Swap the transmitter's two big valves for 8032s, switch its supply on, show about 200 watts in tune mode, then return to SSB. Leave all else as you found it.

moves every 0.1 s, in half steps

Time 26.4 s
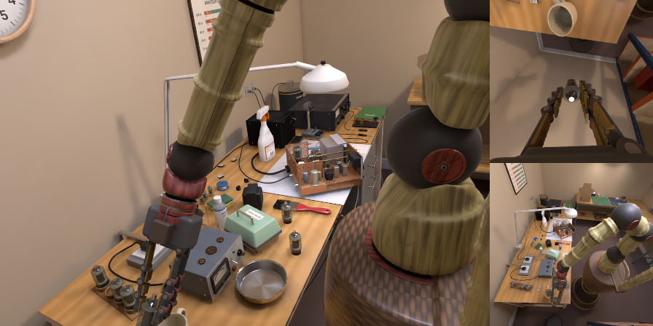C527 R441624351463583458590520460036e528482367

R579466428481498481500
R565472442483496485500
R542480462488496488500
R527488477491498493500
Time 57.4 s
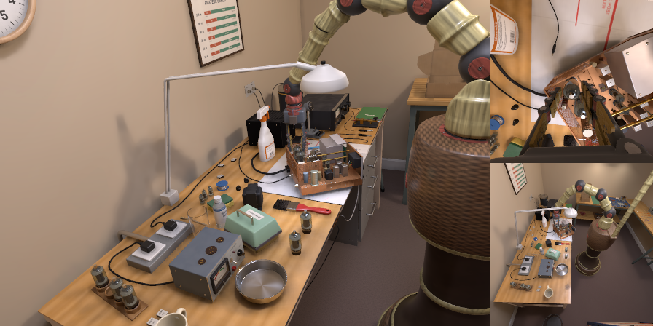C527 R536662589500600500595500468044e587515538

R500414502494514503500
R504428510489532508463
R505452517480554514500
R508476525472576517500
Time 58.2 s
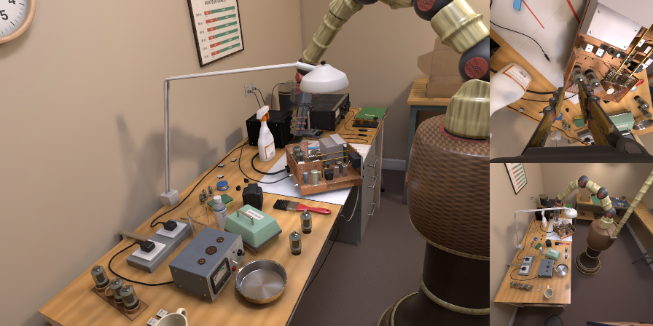C527 R536647598471593479539492408026e601510547

R509504543457596521500
R510506549455596522500
R511510555453596522500
R512514559453596520500
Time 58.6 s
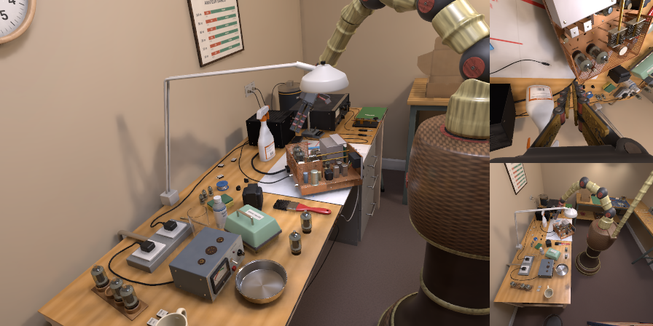C527 R538648608445581480479464409004e610516555

R513516563450596518500
R515518566450596518500
R518520568448594519500
R518520570447592521500
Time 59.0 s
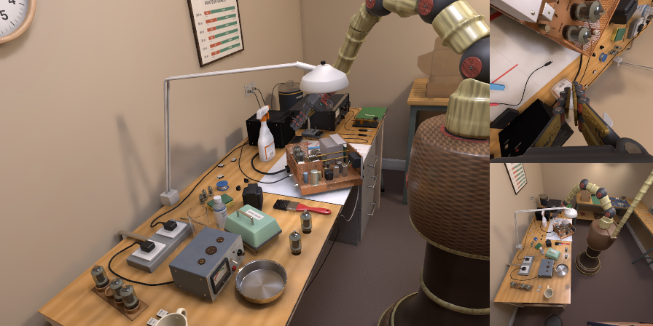C527 R540652622428569496439434456004e616523561

R518522572445592521500
R520522574443590524500
R522522573442588528500
R525522575443586532500
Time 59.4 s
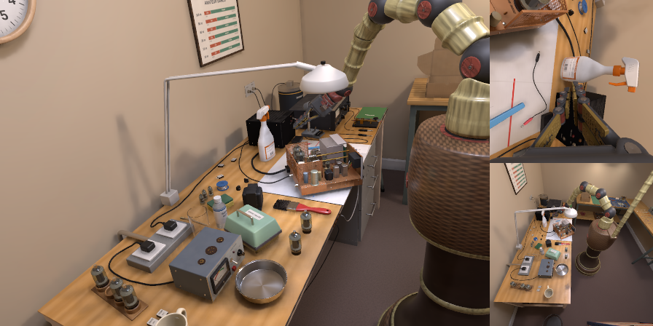C527 R544656637421559518445420524004e620530565

R522522573441586536500
R523520575442584538500
R522520573442584542500
R524522573445582546500
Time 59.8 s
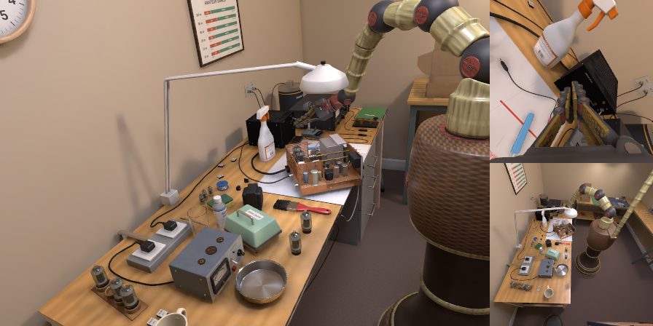C527 R548661653424551540494433574004e620538568

R524522571447582549500
R524520569450580551500
R523518565452576551500
R520516558457568548500
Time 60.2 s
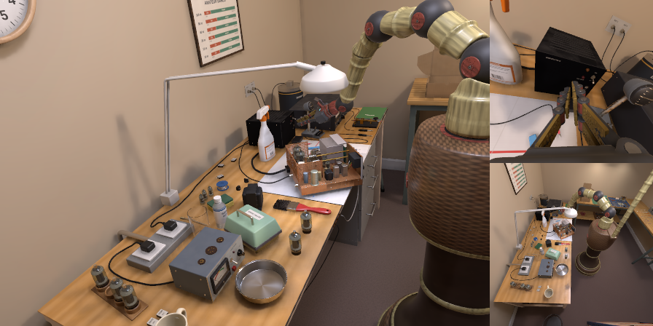C527 R553665667435545561554471579004e618546569

R517514544466556540500
R513510530476540528500
R509504517487524516500
R503500508493512509500
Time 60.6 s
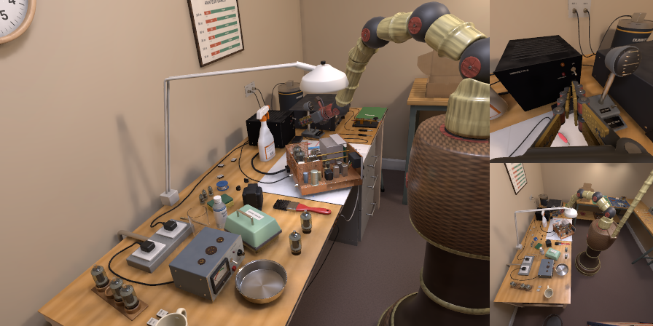C527 R555668675444544570578498563004e616550569

R502498500
R501496496500502500500
R501496496
hold
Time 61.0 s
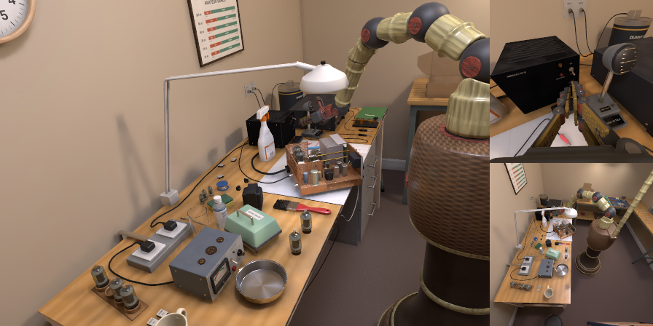C527 R555668675445544571579500561004e615550569

hold
hold
R491504510
R481510521
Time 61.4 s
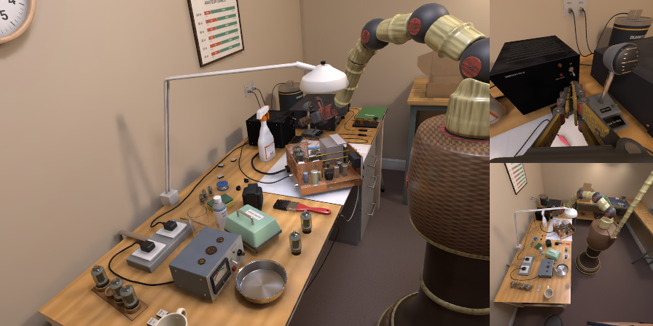C527 R554669677445544571579500561004e615551570

R476516528
R480514526
R487502518
R493488509502502502500
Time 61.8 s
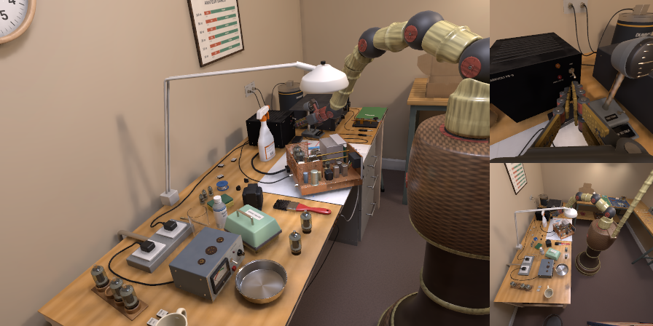C527 R550672682445544571579500561004e613558571

R498476502
R502478498
R502476498500500500500
R502472498
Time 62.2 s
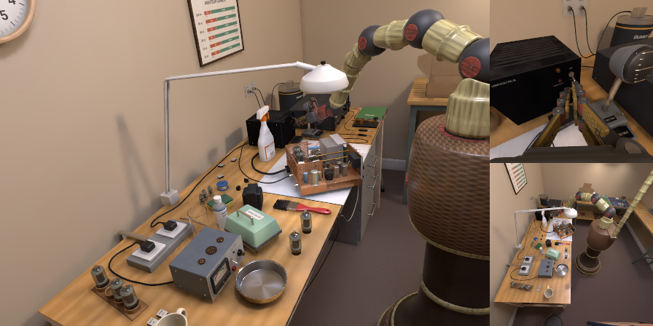C527 R550670682446545571580500560004e613557570

R505472491
R510476484
R514488477
R516492477
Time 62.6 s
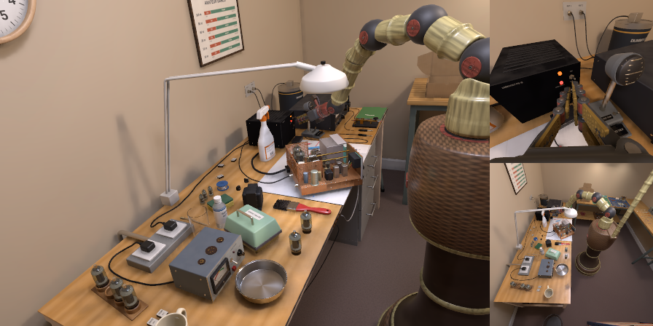C527 R552666679446544572580500560004e614552570

R510494486
R505496493
hold
hold
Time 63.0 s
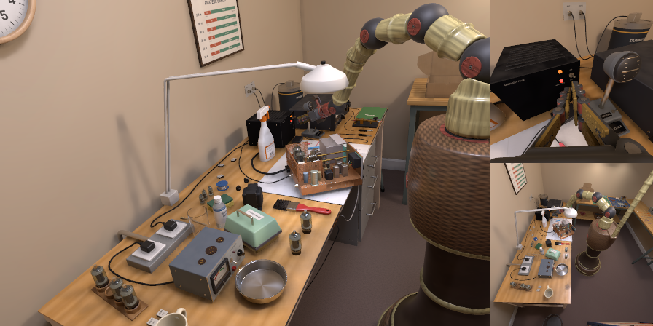C527 R553666678446544572580500560004e614551569

hold
R516484475500498500520
R534472450500496500500
R558470425502492498500
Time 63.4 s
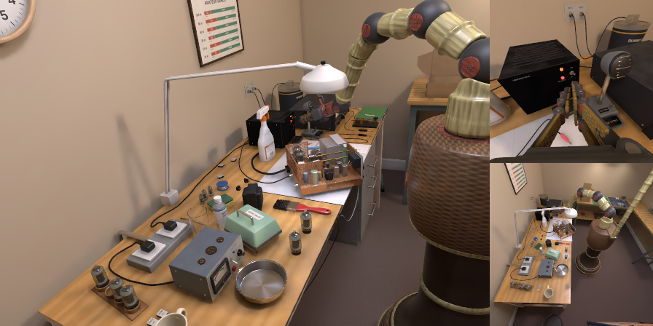C527 R557663672445544571579500562004e616546568

R570478409503484495500
R582496399503476493500
R584508395505470493500
R585518392505468493500
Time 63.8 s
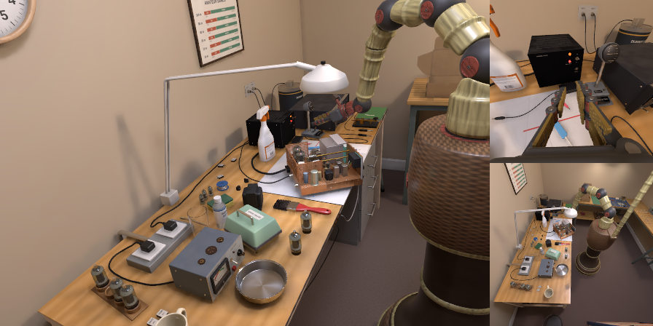C527 R573663653436545563568494573024e627536567

R585522392503466493500
R585522392503466495500
R585524390502466498500
R582526387500466500500
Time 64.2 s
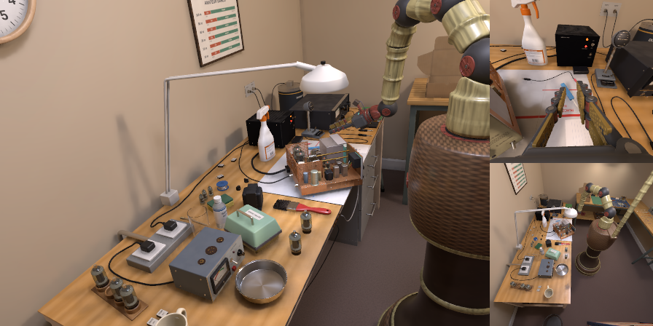C527 R590668632425546549550491586024e643535568

R578526385500464502500
R572528383499462504500
R563528378499460508500
R549530370496458513500
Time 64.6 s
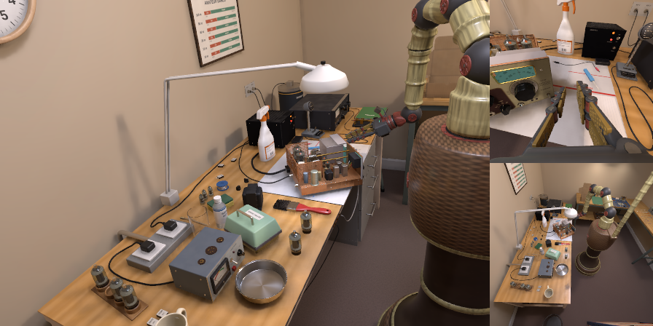C527 R604674609414543528528492596024e660540569

R536530366494456515500
R519530369495456517500
R507528375495458517500
R499528395492464515500
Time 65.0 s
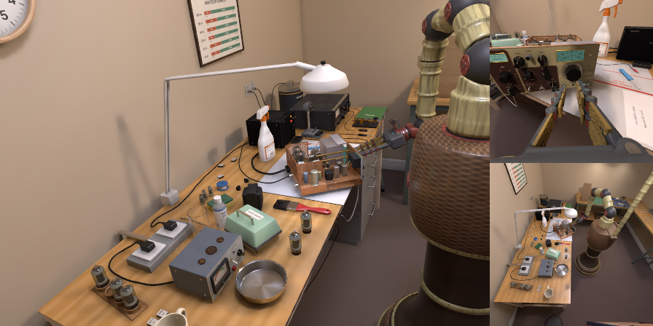C527 R607680585406533501501497600024e670551570

R497522419494472513500
R497514448495480509500
R499508470497488505500
R500500488
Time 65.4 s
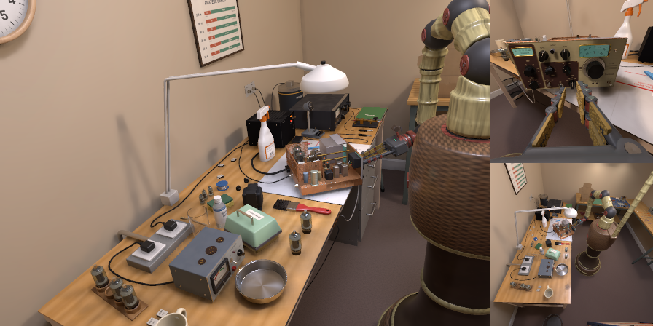C527 R607683576405528489489500599024e671559571

hold
Re503504518
R501498496
hold
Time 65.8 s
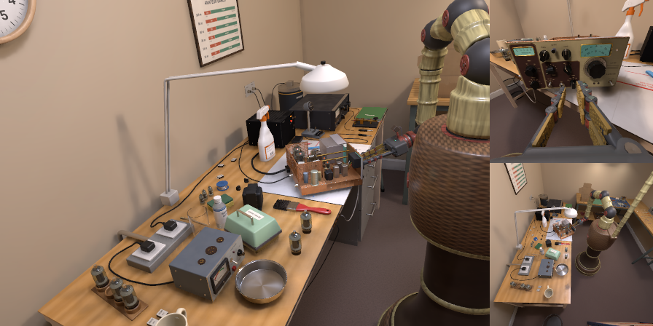C527 R607683575405528489489500599024e671559572

hold
R486502500
R470506503502500502500
R462510502
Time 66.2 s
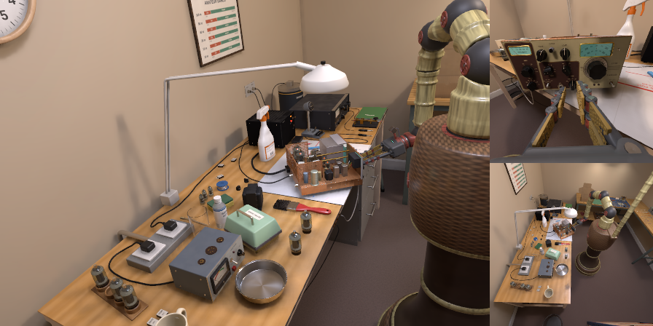C527 R603684576404527489488500599024e668560572

R467508499500502502484
R473506496500502500500
R477502496
R485500496
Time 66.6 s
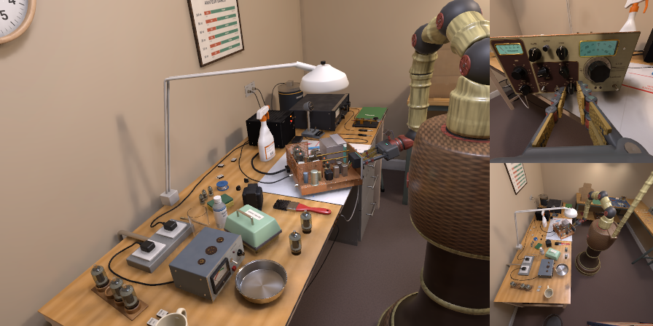C527 R597686576404527490489500599023e663562573

hold
hold
hold
hold
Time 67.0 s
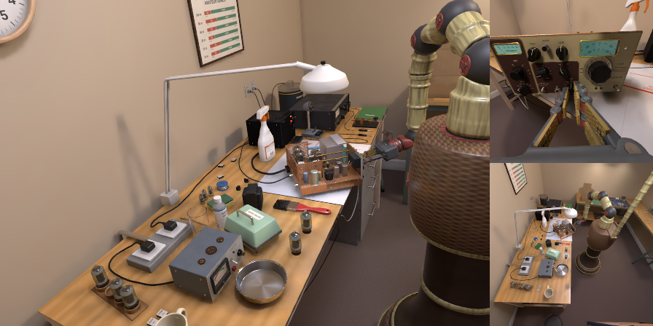C527 R597686576404527490489500599011e662563573

hold
R502496498500500500496
hold
hold
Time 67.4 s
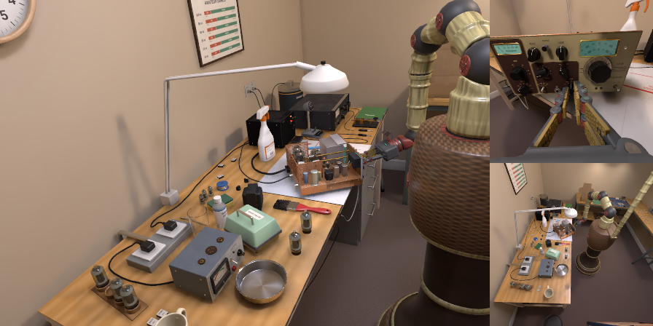C527 R597686576404527490489500599011e662562573

R504496497512500502500
R504496497525498502500
R504496497535498504500e506504501
R503496495539500504504
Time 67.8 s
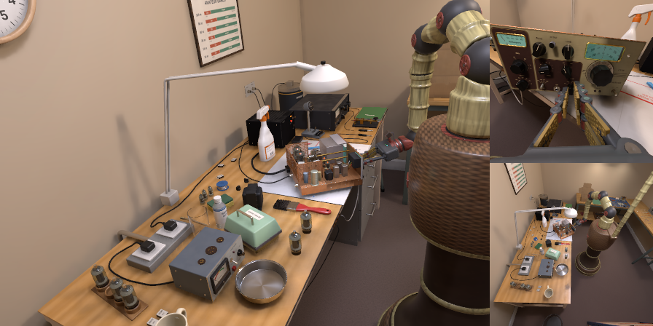C527 R597686575404527494489483598011e663562573

R503496495541500505500
R503496495541500505500
R503496495539498506500
R503496495537498504500
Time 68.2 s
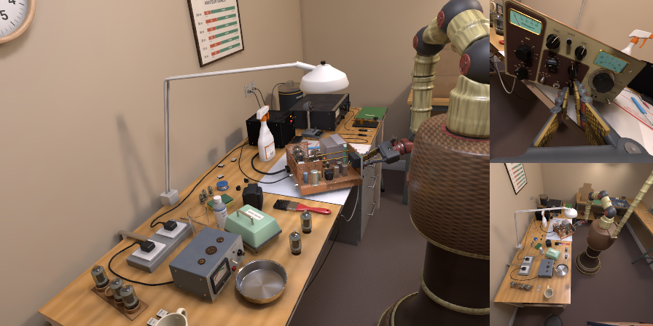C527 R597686575403525502490457590011e664564571

R503496495525498504500
hold
R502496498
R502496498500500500500
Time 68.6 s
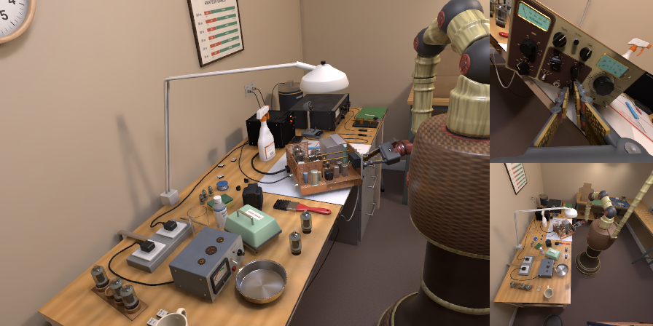C527 R597687575403524503490450586011e664565571

hold
hold
hold
hold
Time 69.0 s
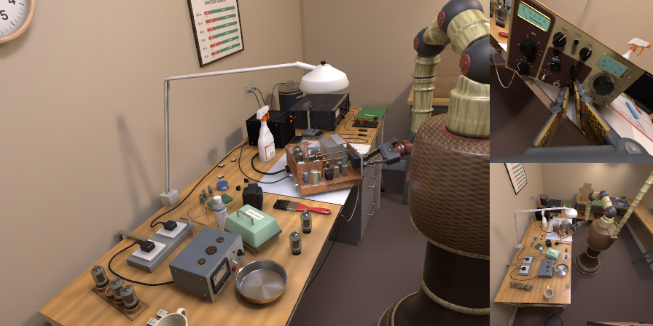C527 R597687575403524503490450586011e664565571

hold
hold
hold
hold
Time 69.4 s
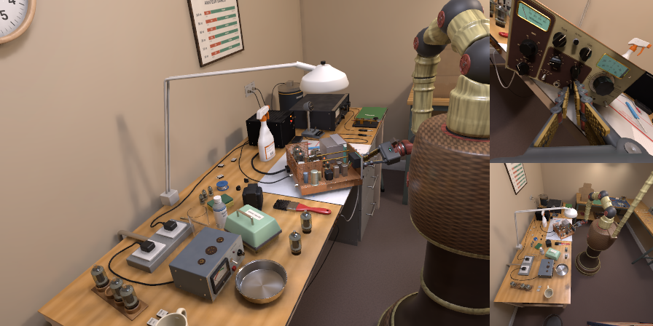C527 R597687575403524503490450586011e664565571

hold
hold
hold
hold
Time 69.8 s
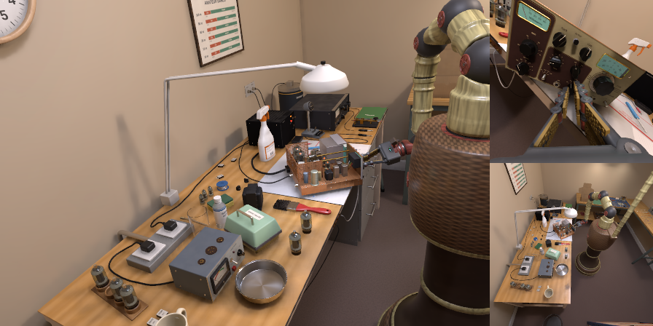C527 R597687575403524503490450586011e664565571

hold
hold
hold
hold
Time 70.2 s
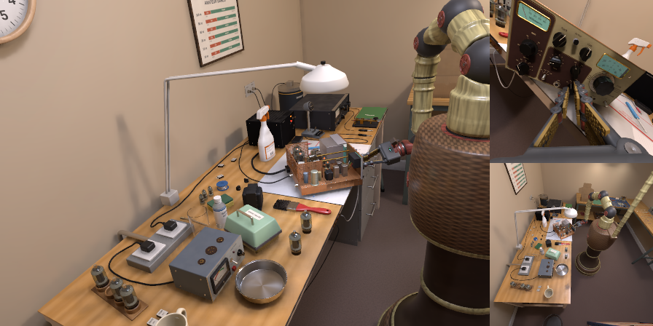C527 R597687575403524503490450586011e664565571

hold
hold
hold
hold
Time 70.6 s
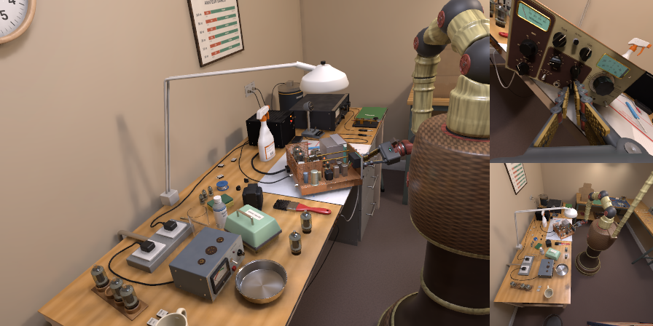C527 R597687575403524503490450586011e664565571

hold
hold
hold
hold
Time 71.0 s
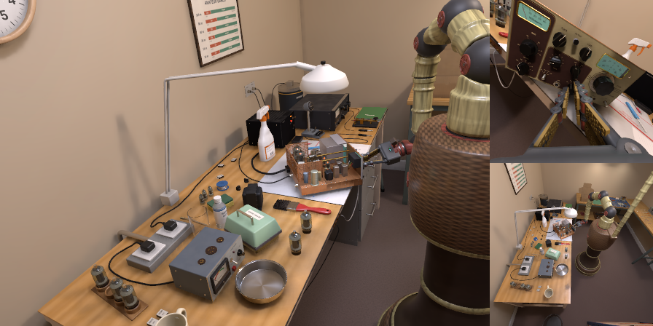C527 R597687575403524503490450586011e664565571

hold
hold
hold
hold
